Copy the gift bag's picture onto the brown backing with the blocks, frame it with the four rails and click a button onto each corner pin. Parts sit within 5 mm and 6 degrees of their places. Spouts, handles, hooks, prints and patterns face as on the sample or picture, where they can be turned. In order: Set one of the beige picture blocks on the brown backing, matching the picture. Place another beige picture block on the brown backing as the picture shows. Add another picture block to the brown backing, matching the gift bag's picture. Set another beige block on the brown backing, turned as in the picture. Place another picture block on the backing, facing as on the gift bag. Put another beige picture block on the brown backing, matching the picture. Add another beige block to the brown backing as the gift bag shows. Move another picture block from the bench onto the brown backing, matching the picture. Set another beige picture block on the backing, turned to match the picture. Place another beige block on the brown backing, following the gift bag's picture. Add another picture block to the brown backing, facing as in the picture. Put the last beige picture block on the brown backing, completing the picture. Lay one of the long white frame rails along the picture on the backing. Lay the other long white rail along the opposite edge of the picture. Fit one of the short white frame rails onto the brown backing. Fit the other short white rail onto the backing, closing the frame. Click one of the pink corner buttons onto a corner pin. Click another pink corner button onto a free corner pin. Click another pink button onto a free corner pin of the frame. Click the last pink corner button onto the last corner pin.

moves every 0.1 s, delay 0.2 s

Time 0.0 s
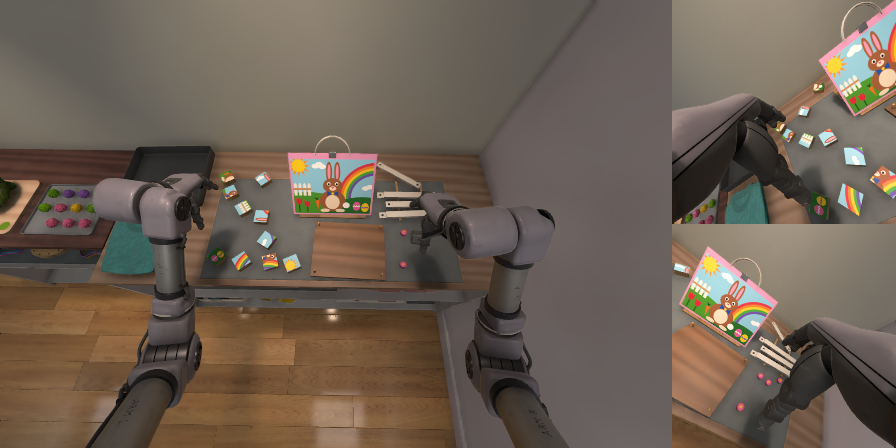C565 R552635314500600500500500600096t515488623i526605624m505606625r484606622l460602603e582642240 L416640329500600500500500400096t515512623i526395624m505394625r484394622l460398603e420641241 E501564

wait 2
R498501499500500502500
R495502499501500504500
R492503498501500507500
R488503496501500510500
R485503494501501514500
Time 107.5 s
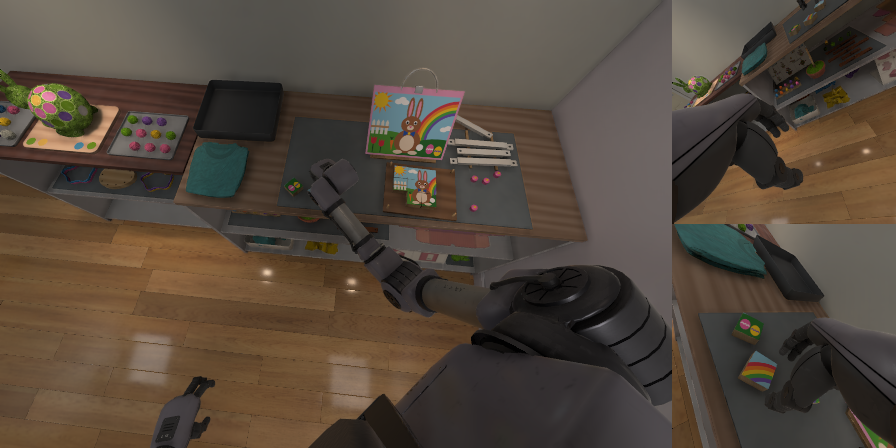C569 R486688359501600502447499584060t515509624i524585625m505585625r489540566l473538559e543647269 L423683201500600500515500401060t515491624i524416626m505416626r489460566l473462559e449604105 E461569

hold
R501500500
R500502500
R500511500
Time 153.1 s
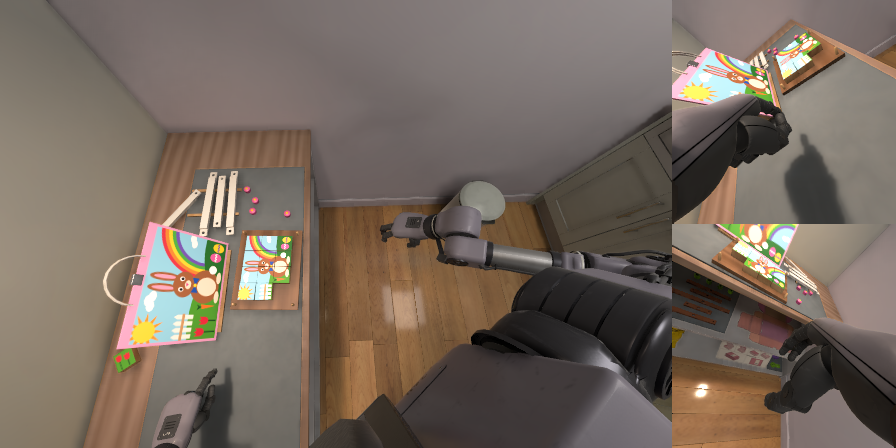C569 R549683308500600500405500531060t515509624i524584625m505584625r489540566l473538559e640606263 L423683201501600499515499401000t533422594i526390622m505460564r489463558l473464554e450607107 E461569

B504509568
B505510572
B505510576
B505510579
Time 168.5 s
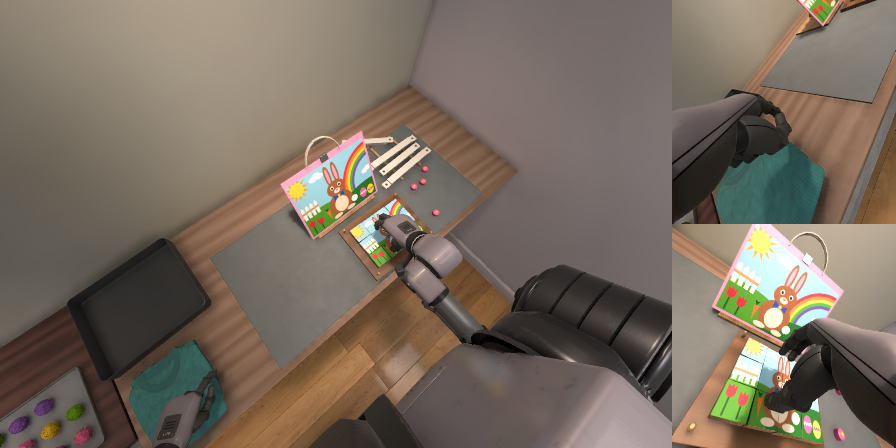C569 R539678309493599510452488587060t515509625i524584625m505584626r489540566l473537559e600639220 L423683201501600499515499401000t533422594i526390622m505460564r489463558l473464554e451607106 E461569

R503493518496508497500
hold
hold
hold
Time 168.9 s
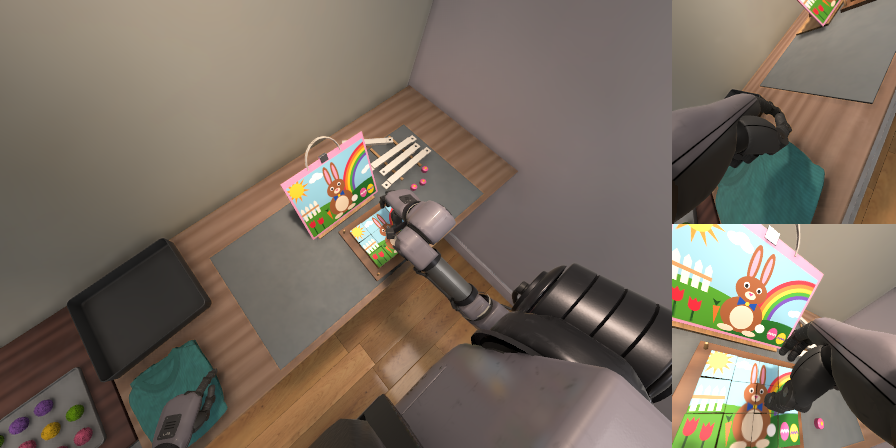C569 R541670324500600500473500596060t515509625i524584625m505584626r489540566l473537559e599645241 L423683201501600499515499401000t533422594i526390622m505460564r489463558l473464554e451607106 E461569

hold
Rt499498500i500503500m500495498
Rt500491500i501510501m500481489
Rt500484500i502515501m500463469
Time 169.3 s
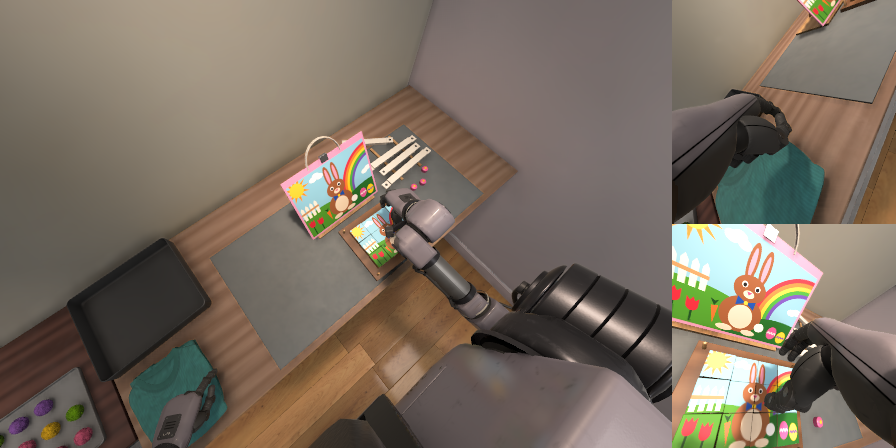C569 R541670324501600500473500596060t515509625i524584625m505584625r489540566l473537559e598645241 L423683201501600499515499401000t533422594i526390622m505460564r489463558l473464554e451607106 E461569

Rt500482498i501515499m500467460
Rt500488498i501510498m500482464
hold
Rm500499492
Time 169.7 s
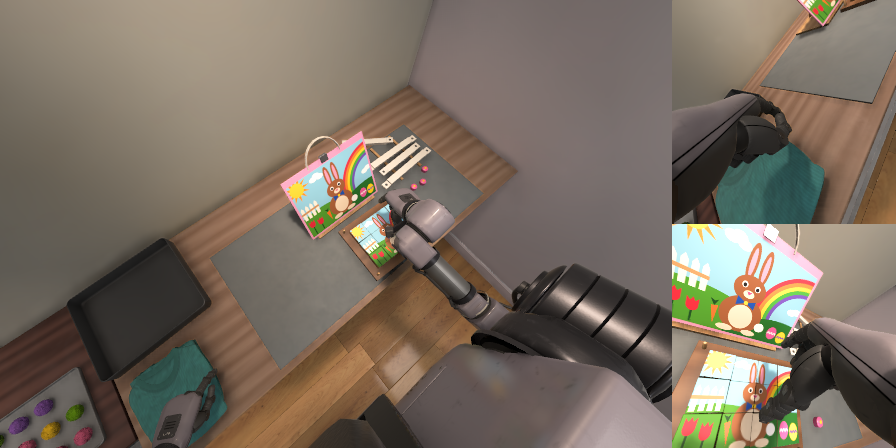C569 R541670324501600500473500596066t515492624i525601626m505545588r489540566l473537559e598645241 L423683201501600499515499401000t533422594i526390622m505460564r489463558l473464554e451607106 E461569

Rm500500497
R501501502t500501501i500498501
R505502512501498501500t500505501i499495501
R510505524501497501500t500508502i499492501
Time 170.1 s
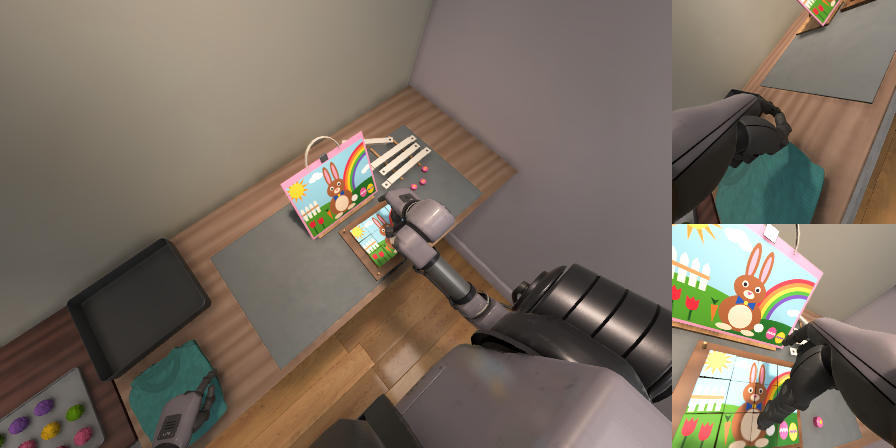C569 R541670324501600500473500596071t515488623i526605625m505543575r489540566l473537559e598645241 L423683201501600499515499401000t533422594i526390622m505460564r489463558l473464554e451607106 E461569

R516506535502495501500t500511501i499491500
R519506543502494502500t500511500i499490499
R521507548502493502500t500508500i499490495
R522509552503493502500i499490490
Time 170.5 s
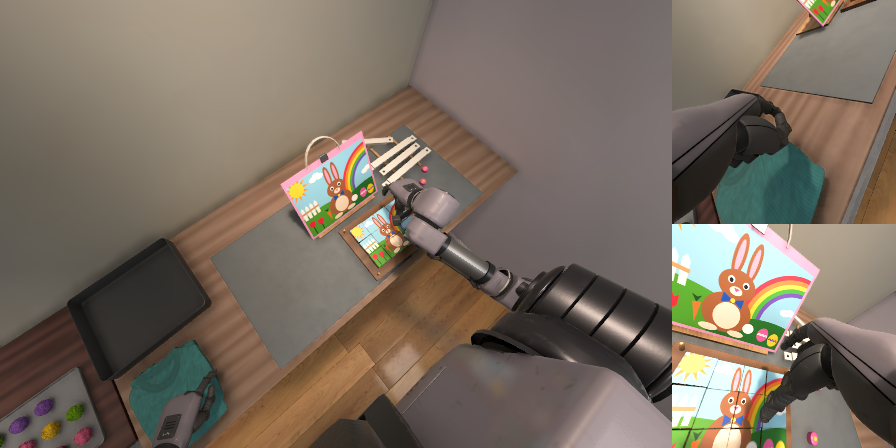C569 R546672335499600502468498595057t515497625i525594626m505543575r489540566l473537559e612638254 L423683201501600499515499401000t533422594i526390622m505460564r489463558l473464554e451607106 E461569

R522511553503493502500t500502496i500491487
R523513553503493502500t500506492i499491489
R524516554503492502500t500509488i499491494
R523519554503492502500t500509487i500496498
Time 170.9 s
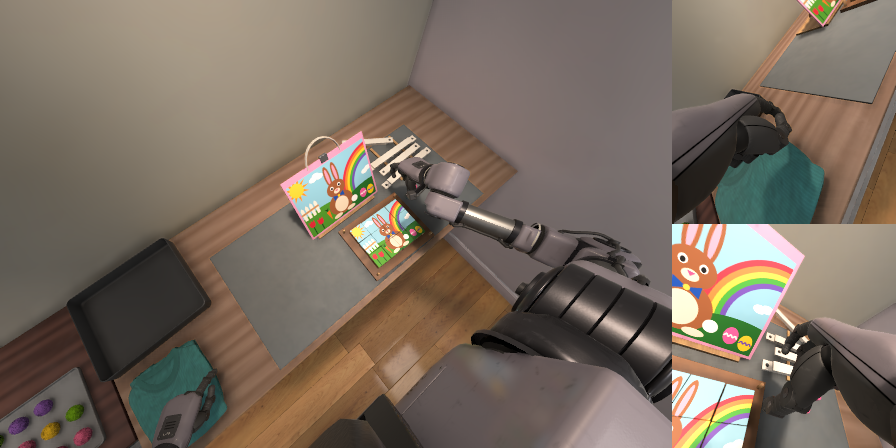C569 R554676357497600504459495591041t515505623i524579613m505543575r489540566l473537559e627619277 L423683201501600499515499401000t533422594i526390622m505460564r489463558l473464554e451607106 E461569

R521523550504493502500t500509491i500497500
R520525547504494502500t500506498i500499500
R517524540503495501500t500501502i499495499m500500499l500500499
R512519531502496500500t500502499i500498500m500501500l500501500
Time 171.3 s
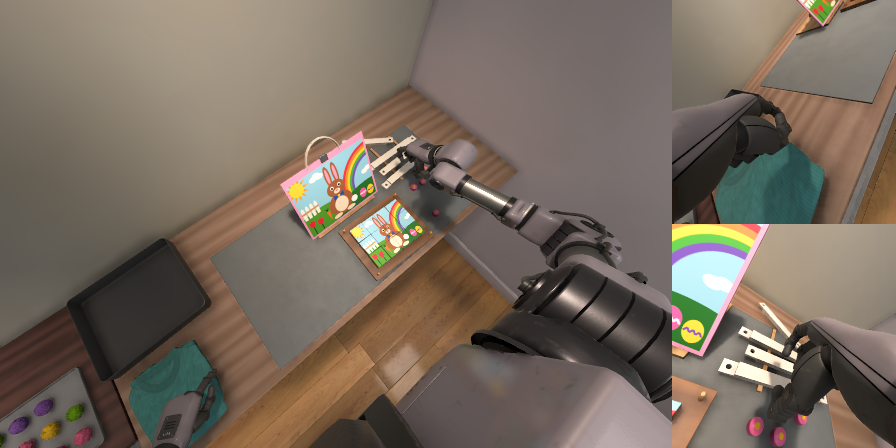C569 R564685379493599507449490586026t515517609i523573610m505543575r489540566l473537560e622619286 L423683201501600499515499401000t533422594i526390622m505460564r489463558l473464554e451607106 E461569

R506512516501498500500t500500498l500500501
Rl500500501
Rt500502499
Rt500503499i500498499m500499500l500500499
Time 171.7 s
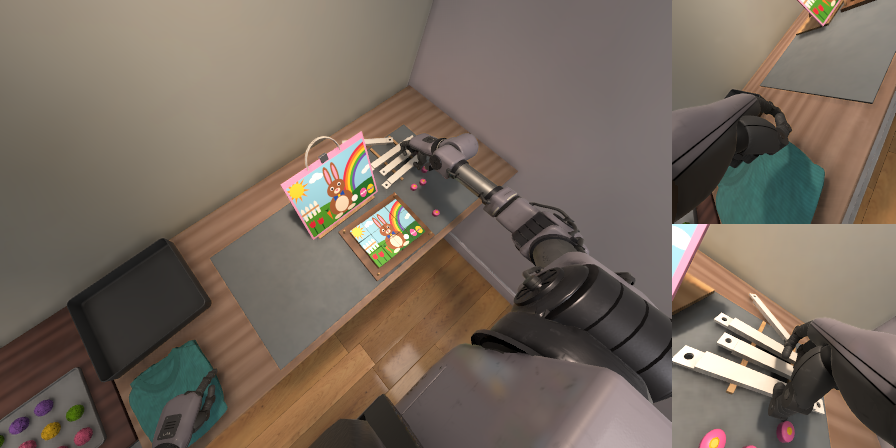C569 R568691390491599509445488583023t515519609i523570610m505544574r489540566l473538560e612624292 L423683201501600499515499401000t533422594i526390622m505460564r489463558l473464554e451607106 E461569

Rt501506499i500495498m500499497r500501498l500500498
Rt500502500i500501500m500499500r500500501l500500499
R501505499i500502501r500500501l500500501
R503515498m500500501l500500501
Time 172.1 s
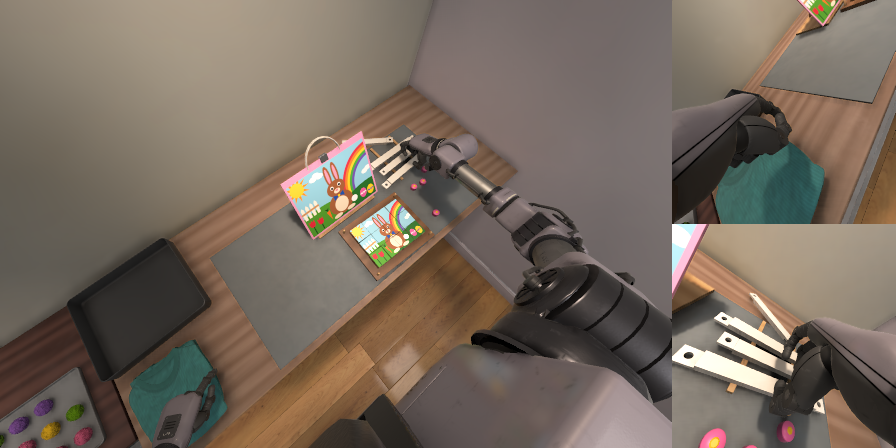C569 R568691390491599509446488583019t516522608i523568609m505543574r489540565l473538559e611624292 L423683201501600499515499401000t533422594i526390622m505460564r489463558l473464554e451607106 E461569

R503523498
R502525499500501500500
R500517500
R500509500
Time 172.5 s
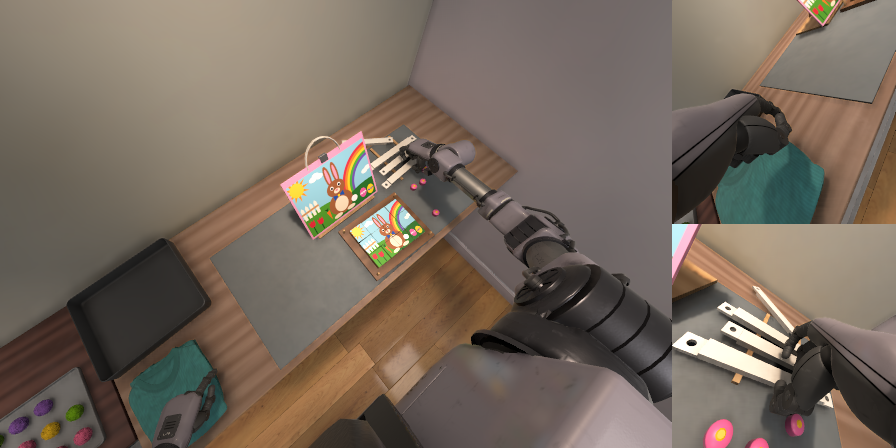C569 R569697389491599509446488583019t516523608i523570610m505543574r489540566l473538560e609627291 L423683201501600499515499401000t533422594i526390622m505460564r489463558l473464554e451607106 E461569

hold
hold
hold
Rt500503500i500496500
Rt500505500i500495500
